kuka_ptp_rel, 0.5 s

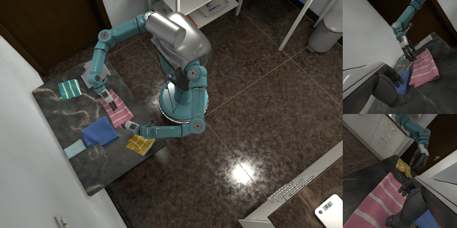R joints 94 23 -92 68 115 -55 -54, 588 -44 822, 1 2 -100, 4 100 2, 70, tips 15 5 125, 21 89 126, 4 89 125. L joints 63 52 -53 93 99 -46 -39, 586 188 852, 17 -29 -94, -48 81 -34, 31, tips 15 -24 125, 21 -69 126, 4 -70 125. Torso joints 208. Base. Camera 637 798 2409, -19 -31 -93, -81 58 -3

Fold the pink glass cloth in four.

R: PTP_REL {A1 -0.59, A2 -2.61, A3 0.69, A4 -3.00, A5 0.82, A6 -3.52, A7 -3.97}
L: PTP_REL {A1 -0.07, A2 -0.16, A3 0.55, A4 -1.00, A5 1.38, A6 -1.04, A7 -2.11}
L: GRIP(30.4)
